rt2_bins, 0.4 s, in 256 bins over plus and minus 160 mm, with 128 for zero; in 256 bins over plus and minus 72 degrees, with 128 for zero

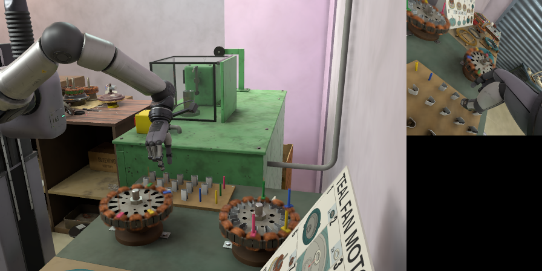R 494 -144 97, 17 -3 -99, -21 -98 0, 19, tips 13 17 105, 13 61 105, 5 37 63, -9 34 55. Base. Camera 712 -982 449, -13 94 -31, 99 13 -3

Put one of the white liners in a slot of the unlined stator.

0 130 123 101 128 127 130 229 128 134 126 128 119 126 128 128 127 128 128 127 128 128 128
